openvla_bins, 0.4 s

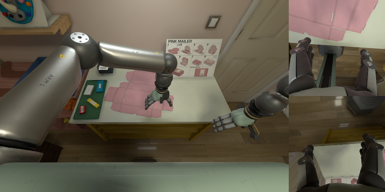R 434 154 588, 0 57 82, -100 0 0, 126, tips 0 -75 145, 23 74 147, 0 74 147, -23 74 147. L 84 52 689, 0 57 82, 100 0 0, 126, tips 0 76 145, 23 -74 147, 0 -74 147, -23 -74 147. Base. Head 0 55. Camera 730, 0 -57 -82

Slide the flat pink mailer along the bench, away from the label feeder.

126 125 133 132 127 131 255 128 128 128 128 128 128 128 128 128 128 128 128 128 128 128 128 128 128 255 128 128 128 128 128 128 128 128 128 128 128 128 128 128 128 128 128
